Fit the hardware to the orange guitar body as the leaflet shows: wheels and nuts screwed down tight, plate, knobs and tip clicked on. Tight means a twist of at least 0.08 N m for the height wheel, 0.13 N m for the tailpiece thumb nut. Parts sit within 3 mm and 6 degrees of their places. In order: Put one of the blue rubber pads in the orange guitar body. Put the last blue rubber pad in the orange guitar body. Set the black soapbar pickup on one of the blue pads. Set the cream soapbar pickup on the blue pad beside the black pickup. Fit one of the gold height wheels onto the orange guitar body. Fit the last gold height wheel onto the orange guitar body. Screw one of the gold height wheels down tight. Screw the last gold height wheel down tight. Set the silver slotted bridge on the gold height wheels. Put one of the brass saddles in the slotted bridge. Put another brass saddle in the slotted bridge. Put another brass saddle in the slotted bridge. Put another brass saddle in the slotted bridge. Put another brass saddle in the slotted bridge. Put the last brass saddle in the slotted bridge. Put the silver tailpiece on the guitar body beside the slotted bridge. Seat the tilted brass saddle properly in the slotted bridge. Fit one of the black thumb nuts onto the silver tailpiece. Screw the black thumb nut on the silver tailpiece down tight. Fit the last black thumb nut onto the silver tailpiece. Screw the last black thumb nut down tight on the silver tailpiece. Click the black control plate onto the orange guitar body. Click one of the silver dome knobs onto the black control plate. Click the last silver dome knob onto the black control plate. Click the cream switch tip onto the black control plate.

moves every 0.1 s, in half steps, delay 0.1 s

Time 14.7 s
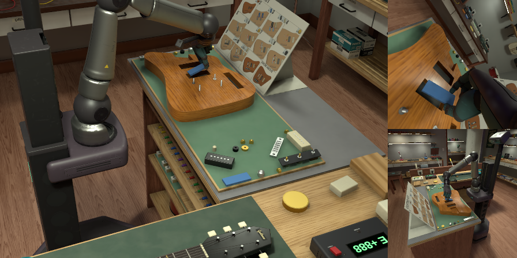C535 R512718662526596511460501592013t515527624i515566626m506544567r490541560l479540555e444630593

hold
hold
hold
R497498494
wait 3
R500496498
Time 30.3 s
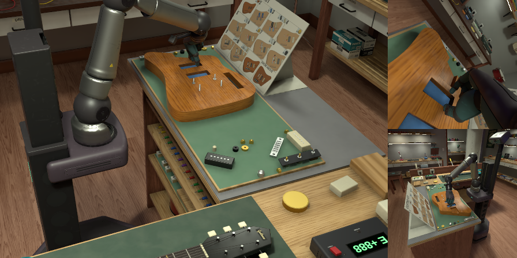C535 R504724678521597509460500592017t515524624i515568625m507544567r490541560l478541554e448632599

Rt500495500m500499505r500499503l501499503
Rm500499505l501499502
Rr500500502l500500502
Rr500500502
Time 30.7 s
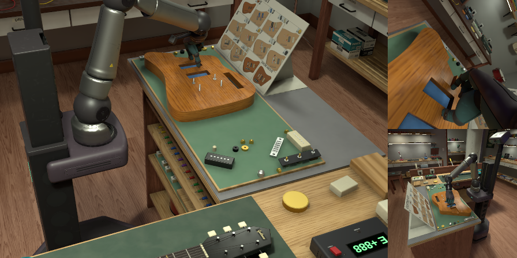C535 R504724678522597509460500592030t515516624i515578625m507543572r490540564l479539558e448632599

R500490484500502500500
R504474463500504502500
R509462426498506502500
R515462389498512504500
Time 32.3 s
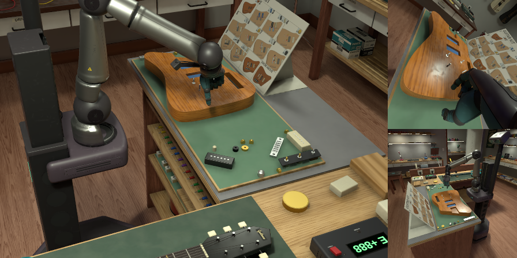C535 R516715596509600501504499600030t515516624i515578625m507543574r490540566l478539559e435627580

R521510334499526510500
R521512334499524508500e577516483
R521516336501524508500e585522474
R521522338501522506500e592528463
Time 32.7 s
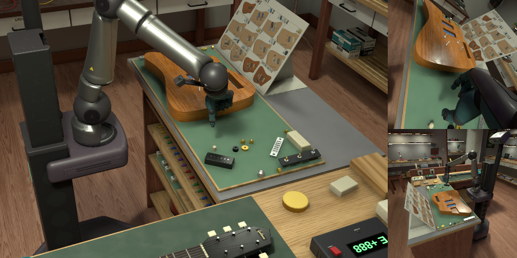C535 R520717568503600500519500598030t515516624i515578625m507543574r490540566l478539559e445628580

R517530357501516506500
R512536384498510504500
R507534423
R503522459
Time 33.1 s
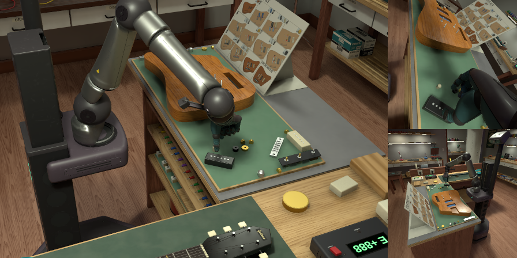C535 R523722545500600500528500596030t515516624i515578625m507543574r490540566l478539559e461634573

hold
R500500498500500498500
R498498500
hold
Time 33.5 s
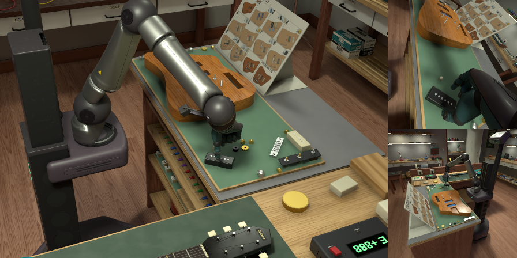C535 R524724542500600500529500596030t515516624i515578625m507543574r490540566l478539559e465636571

R498502500
R498518502
R498536502500502500500
R498546502
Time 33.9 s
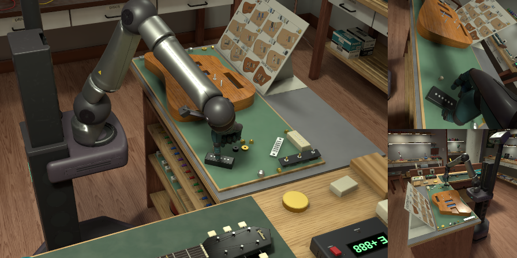C535 R524726542500600500529500596030t515516624i515578625m507543574r490540566l478539559e465636571

R498542502
R498526502
hold
hold
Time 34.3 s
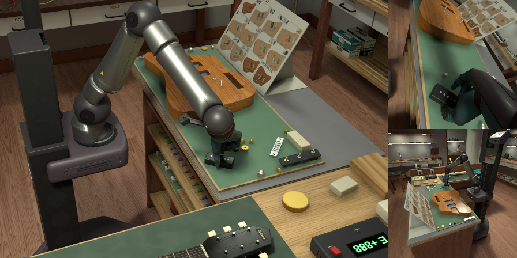C535 R524732542500600500530500595030t515516624i515578625m507543574r490540566l478539559e468637571

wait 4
R498500502
hold
hold
hold
Rt501505500i500495500
hold
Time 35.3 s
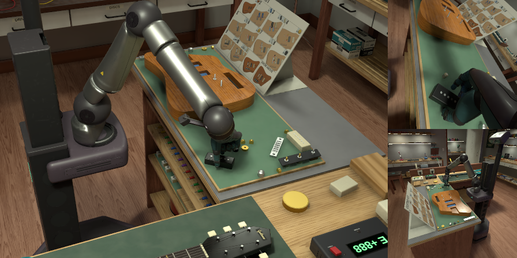C535 R524733543500600500530500595030t515516624i515578625m507543574r490540566l478539559e468637571

Rt500505500i500495500
Rt500504500i500495500
Rt500504500i500495500
Rt500504500i500495500
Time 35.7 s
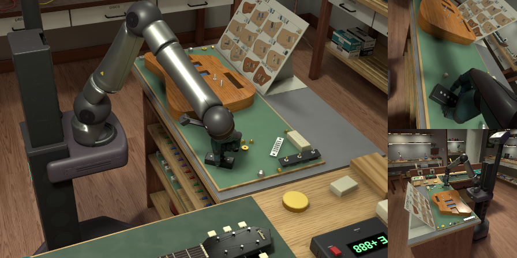C535 R524733543500600500530500596021t515521624i515572625m507543574r490540566l478539559e468637571

Rt500501500i500499500
Rt500506499i500494499r500500499
Rt501513497i502487497m500500497r500500497l501500498
Rt501518495i502483495
Rm500500497r500500497l501501497
Rt501518496i502482495m500500497r500500497
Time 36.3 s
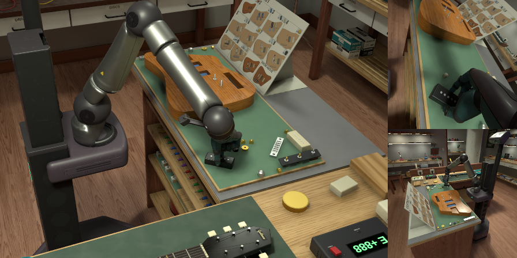C535 R524733543500600500530500596017t515524624i515568625m507543571r490540563l479539557e468637571

Rm500500497l501501498
Rm500500497r500500497l500500498
hold
Rm500500497r500501497l500500498
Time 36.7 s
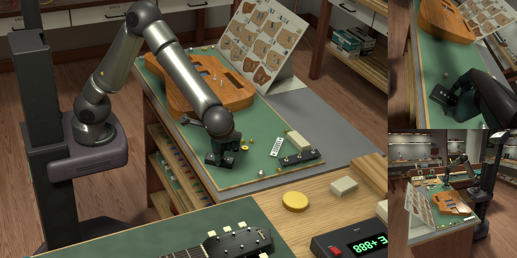C535 R524733543500600500530500596017t515524624i515568625m507543567r490540560l479540554e468637571

hold
R497488504m500500497r500501498l500501498
R496468515
R493448539500496500500
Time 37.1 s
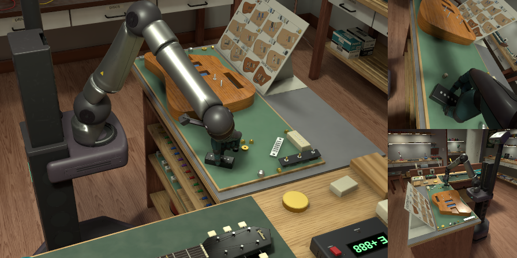C535 R524732543500600500530500595017t515524624i515568625m507543564r490541557l478541552e468637571

R488434572500490500500m500501499r500501499l500501499
R484434603500484500500
R483438627500478500500
R480446639500476500500m500501500r500501499
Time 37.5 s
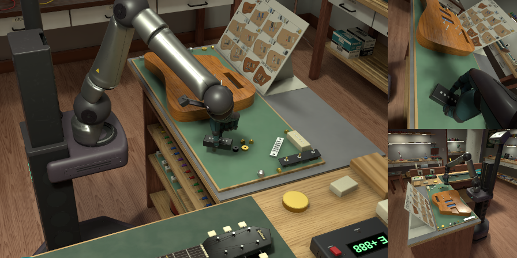C535 R522722555500600500524500597017t515524624i515568625m507544563r490542556l478542551e459633576

R481454647500472500500
R480462649502472500500
R480468649502470500500
R478472650502470500500
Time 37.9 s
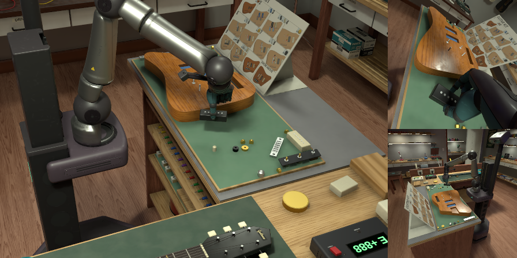C535 R519714580500600500508500600017t515524624i515568625m507545563r490543556l478542551e446628580

R478476652500468500500
R478480652500468500500
R480484653500468500500
R480488651502470500500
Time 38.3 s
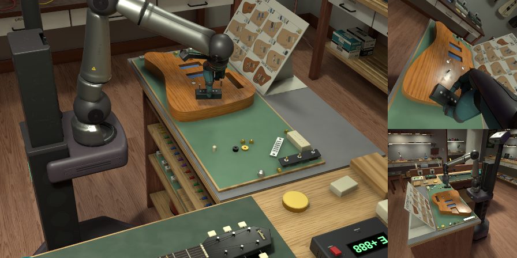C535 R515711606500600499489501599017t515524625i515568625m507545563r490543556l478542551e440627582

R478492652502470500500
R478498652502472500500
R478504652502474500500
R479514647502476500500
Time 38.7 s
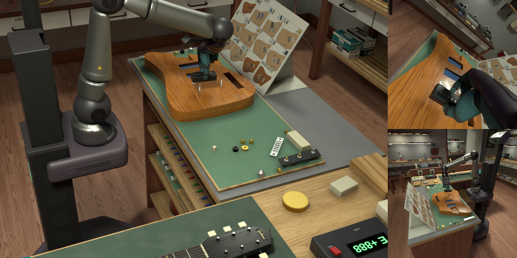C535 R511710632500600499472501596017t515524625i515568625m507545563r490543556l478542551e442628586

R481526641502478500500
R482538619502484500500
R486548586502490500500
R492542549
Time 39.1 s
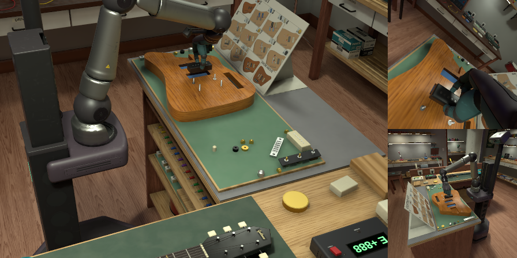C535 R508715655500600499461500592017t515524625i515568625m507545563r490543556l478542551e448631594

R496526521
hold
hold
hold
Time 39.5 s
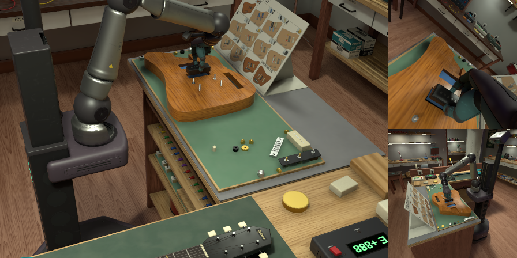C535 R507719660500600500460500592017t515524625i515568625m507545563r490543556l478542551e451633598

hold
hold
R500498496
R501498494
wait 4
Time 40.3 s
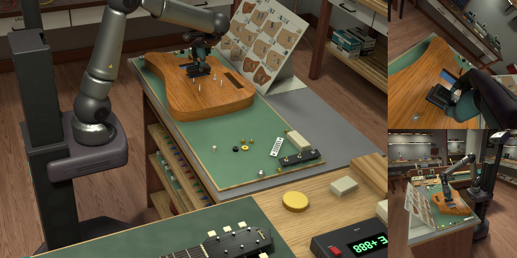C535 R508719660500600500460500592017t515524625i515568625m507545563r490543556l478542551e451633598

R498502496498500500500
R497508494496500502500
R497512494
R500516496
R500516498
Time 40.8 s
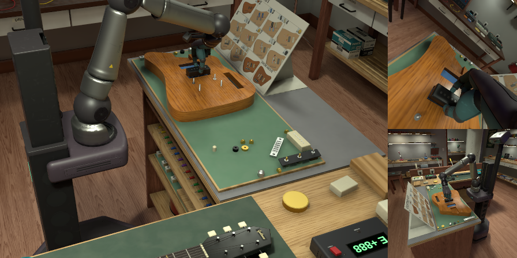C535 R507721659499600499460501592017t515524625i515568625m507545563r490543556l478542551e452633598

R500516498
hold
hold
hold
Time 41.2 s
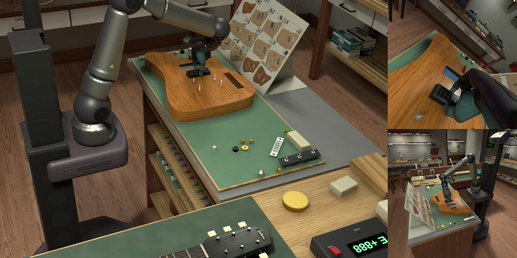C535 R508724659499600498460501592017t515524625i515568625m507545563r490543556l478542551e453633599

hold
Rt500509498i501491498
Rt499500500i500499500
Rt500498500i500502500
Rt500496500i500504500
Rt500492500i500509500m500499503r500499502l500499501
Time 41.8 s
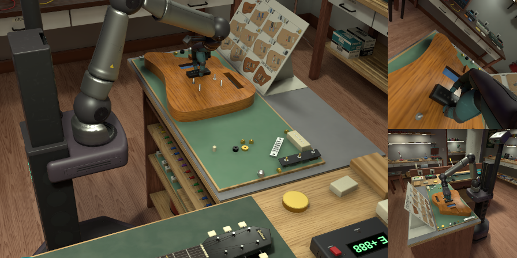C535 R507724659499600498460501592021t515522625i515570626m507545563r490543556l478542551e453633599

Rm500499507r500498506l500500503
Rt501496500m500498507r500499505l500499503
Rt501500500i501501500m499500506r500499503l501498506
Rm499500504r500500502
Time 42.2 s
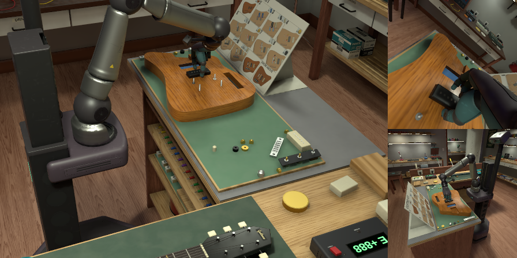C535 R507724659499600498460501592031t515515625i515578626m507543570r490541561l478541554e453633599

R498500496m500500503r500500502l500500503
R505488489500502500500m500500502r500500502l500500502
R516468478500506500500r500500502
R537452455500516500500r500500502
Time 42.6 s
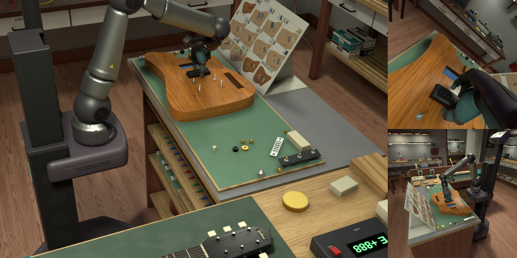C535 R508723659499600498460501592030t515516625i515578626m506543574r490541563l478539559e453633599

R563448424502528498500r500500502l501500501e496492468
R585458399502542498500e502494466
R599470381500552498500r500500501e508496469
R604482377500560500500
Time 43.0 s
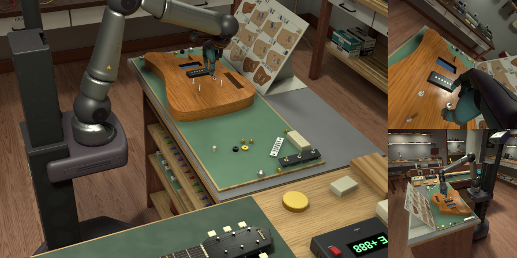C535 R519715646499600499477501597030t515516625i515578626m506544574r490541565l479539560e452632595

R606490375500566500500
R606498375500570500500
R606502373500572498500
R606504375500574498500
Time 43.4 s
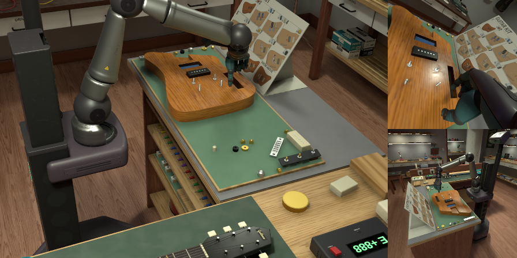C535 R537714626498600500515501599030t515516625i515578626m506544574r490541566l479539560e454632591

R606508375500574498500
R606510375500574498500
R606514375500572498500
R606516375500568496500
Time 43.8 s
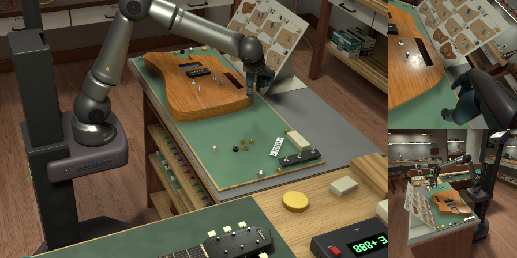C535 R556715605499600500556501583030t515516625i515578626m506544574r490541566l479539560e461635590

R606518375498566496500e564534492
R604520377498560498500
R601524381498554498500
R590528395500542498500
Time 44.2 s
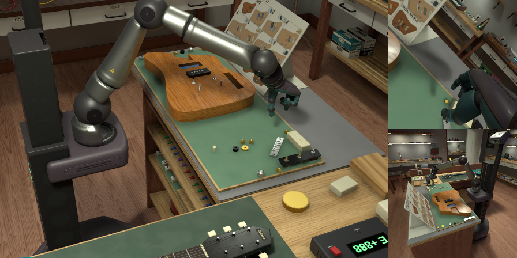C535 R574719584499600500583501556030t515516625i515578626m506544574r490541566l479539560e471640590

R574530413500526498500
R551524440500514498500
R526514467
hold
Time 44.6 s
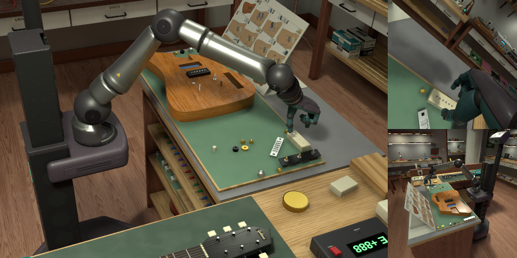C535 R587723570499600500590501543030t515516625i515578626m506544574r490541566l479539560e483649587

hold
R498500502
hold
hold
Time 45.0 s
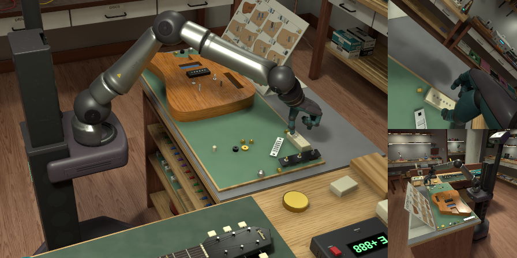C535 R588724569500600500591500542030t515516625i515578626m506544574r490541566l479539560e485650586

hold
hold
R496498502
hold
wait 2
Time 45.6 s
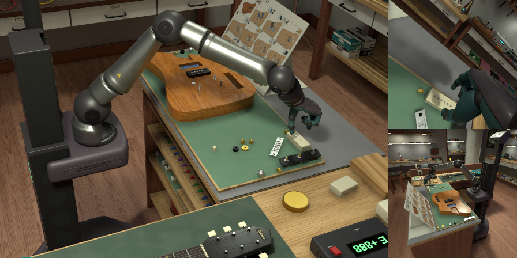C535 R587724570500600500591500542030t515516625i515578626m506544574r490541566l479539560e484650587

hold
R498520498
R496538498
R496550497
R498542496
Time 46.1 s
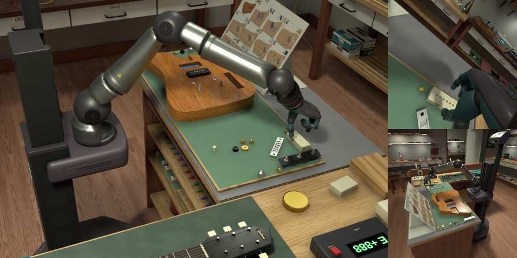C535 R587728570500600500591500542030t515516625i515578626m506544574r490541566l479539560e485651587

R498528498
R498512498
hold
hold
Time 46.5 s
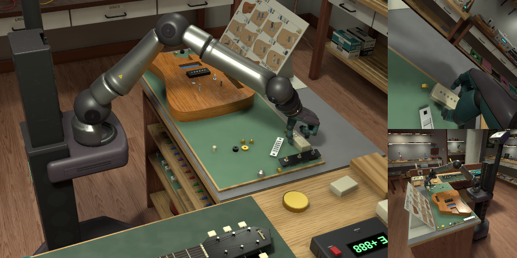C535 R587732569500600500591500542030t515516625i515578626m506544574r490541566l479539560e486652586

hold
Rt500505500i500495500
hold
Rt500505500i500495500
Rt500505500i500494500
Rt500505500
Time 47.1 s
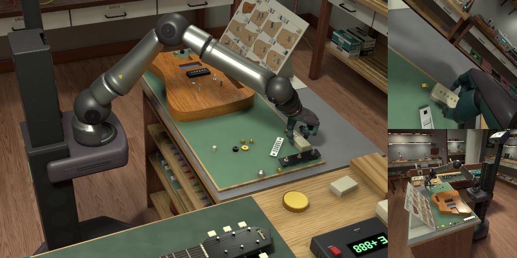C535 R587732569500600500591500542023t515520625i516573626m506544574r490541566l479539560e486652586

Rt500505500i500494500
Rt500501499i500498499
Rt500507498i500492498m500500499l500500499
Rt500514496i501486496m500500497r500500497l500500497
R498498500t501519495i502482495
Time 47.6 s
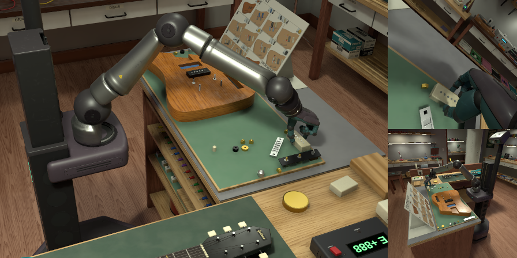C535 R587732569500600500591500542017t515524624i515569625m506544573r490541566l479539559e486652586

Rm500500497r500500497l501500497
Rt502517496m500500497r500500497l501501498
Rm500500497l501501498
Rm500500497r500500497l500500498
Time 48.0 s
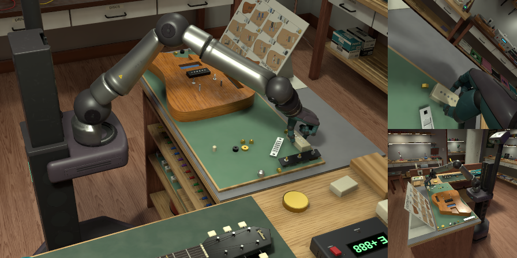C535 R587733569500600500591500542016t515525624i515569625m506544569r491541561l479540556e486652586

hold
Rt501517496m500500497r499500497l500500498
hold
R493486505m500500497r500501498l500501498
R486468514500496500500e482482500
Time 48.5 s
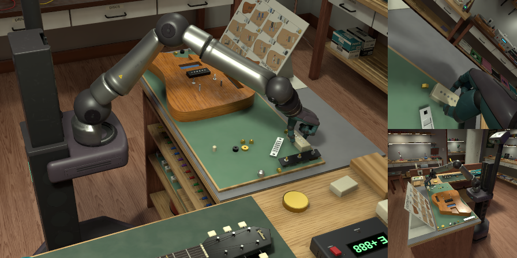C535 R587733569500600500591500542016t515525624i515569625m506544565r490540558l479540553e486652586

R470448536500488500500
R449436562500478500500m500501499r499501499l500501499
R428436589500468500500
R412440607500460500500
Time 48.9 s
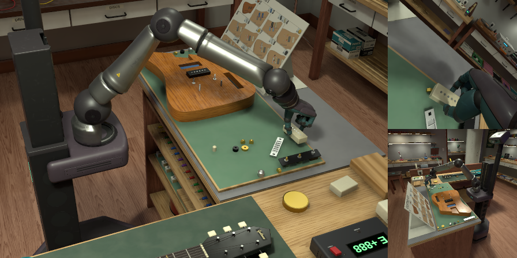C535 R583726574500600500588500547016t515525624i515569625m506544563r490541557l478541552e481647587

R405450616500454500500
R402458621500450500500
R402464622500446502500e430462504
R400468623500442502500
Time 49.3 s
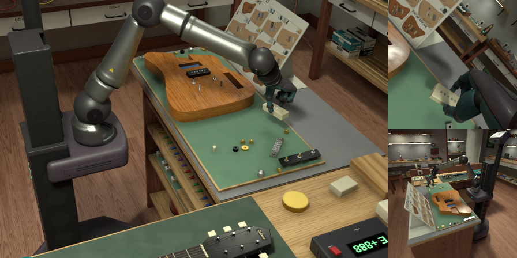C535 R568717593501600500574500568017t515525624i515569625m506545563r490542556l478542551e468638591

R400472623500440502500
R400476623500438500500
R400480625500438500500
R400484625500438502500
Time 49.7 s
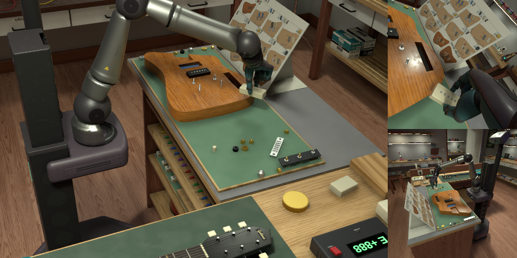C535 R551712614501600499546500589017t515525624i515569625m506545563r490542556l478542551e457633591

R400486625500438502500
R400490623500438502500
R398492623500440500500
R398496623500442500500
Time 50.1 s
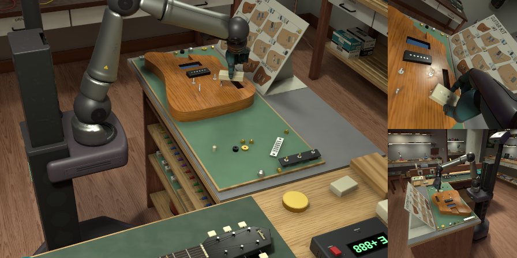C535 R534710635501600499511501599017t515525624i515569625m506545563r490542556l478542551e452631593

R398500625500446502500
R400506623502450502500
R402516621502454502500
R405526616502460500500e508510529
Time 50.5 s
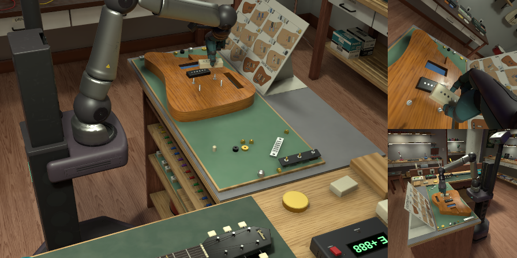C535 R516710656501600499479501598017t515525624i515569625m506545563r490542556l478542551e449631596

R419536598500468500500
R440546572
R463542541
R480526518502498500500
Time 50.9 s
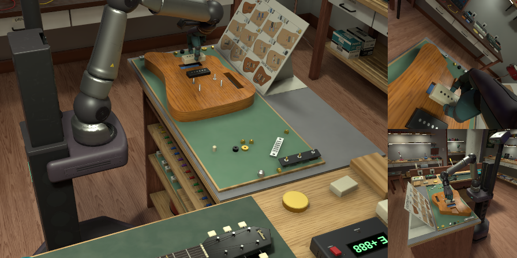C535 R502716674501600499459501591017t515525624i515569625m506545563r490542556l478542551e450633601

R493510505
hold
hold
hold
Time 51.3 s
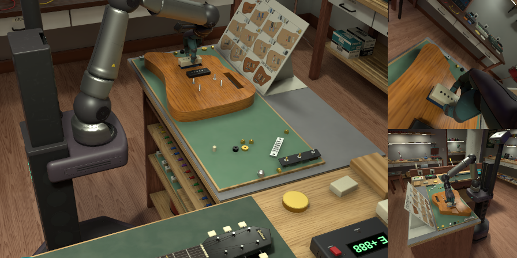C535 R500720677501600500458501591017t515525624i515569625m506545563r490542556l478542551e451634603

hold
hold
R500496496
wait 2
R501500494502500502500t500517495r500501499
R503506492504500503500
R503512494
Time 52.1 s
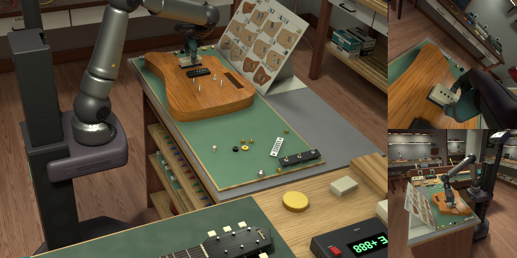C535 R500720676500600500459500591017t515525624i515569625m506545563r490542556l478542551e451634603

R501514494502500504500
R500514498
R498516496
hold
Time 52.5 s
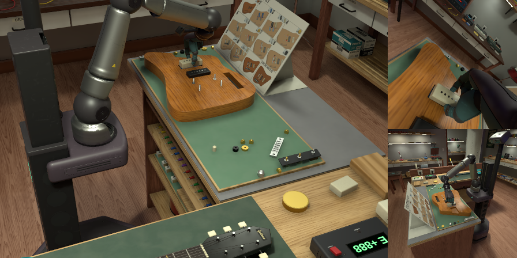C535 R500722676498600502459498591016t514525624i515569625m506545563r490543556l478542551e452634603

hold
hold
hold
R500498498t501512497i502487497
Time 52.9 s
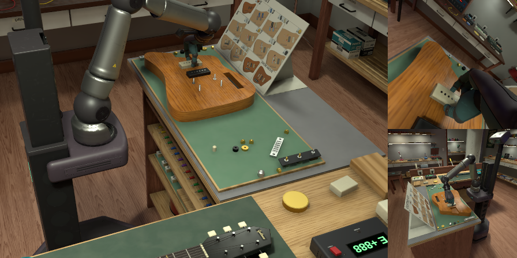C535 R500724676498600502459498591017t514525624i515569625m506545563r490543556l478542551e453635603

Rt500504499i501495499
Rt500499500i500501500
Rt500497500i500503500
Rt500495500i500505500
